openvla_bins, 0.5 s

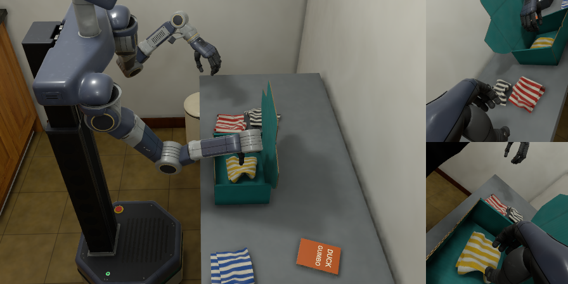R 100 53 1566, 0 67 74, -2 -74 67, 36, tips 15 21 124, 21 72 126, 4 72 126, -13 73 122, -28 75 109. L -25 -300 1823, 12 77 62, -83 -27 50, 42, tips 15 -18 124, 21 -76 125, 4 -76 125, -13 -76 122, -28 -78 110. Base. Camera 2044, 0 -72 -69

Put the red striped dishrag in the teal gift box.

121 86 120 128 128 128 105 128 126 128 128 129 128 128 129 128 128 128 128 128 130 128 128 128 128 128 128 128 113 128 128 128 128 128 128 128 128 128 128 128 128 128 128 128 128 128 128
